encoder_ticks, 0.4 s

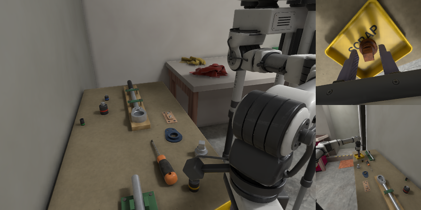R joints -86 96 88 65 85 94 40, 619 518 43, 0 0 -100, -32 -95 0, 40. Torso joints 583. Camera 799 677 392, -24 -87 -44, -96 29 -4
1064,3136,3055,2787,3020,3115,2504,40,583

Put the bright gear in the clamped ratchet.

1067,3155,3044,2779,3008,3133,2507,40,583
